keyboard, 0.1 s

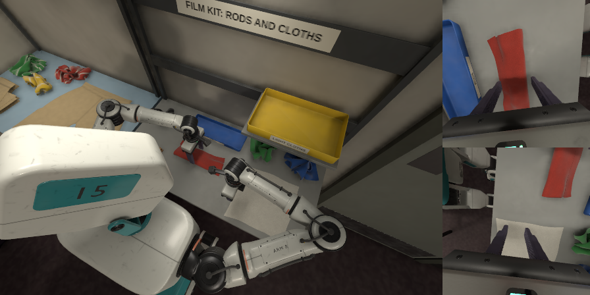R 42 860 259, 0 100 0, 44 0 90, 46. L -134 911 477, 0 100 0, -44 0 -90, 82. Base. Camera 973, -1 87 49, 100 1 0

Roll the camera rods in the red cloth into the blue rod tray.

L> d1 f7 s1
